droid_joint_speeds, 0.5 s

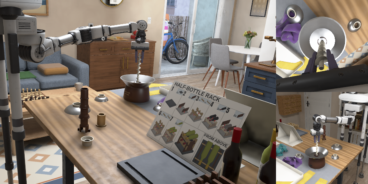R joints -24 101 85 48 82 101 94, 905 -13 260, -3 -4 -100, -87 49 0, 26. Torso joints 663. Base. Camera -160 -1459 598, 57 77 -29, 81 -58 7

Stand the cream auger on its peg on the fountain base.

[-0.02, 0.00, 0.00, 0.03, -0.02, -0.02, -0.41, 0.88, 0.000, 0.000, 0.000, 0.000]
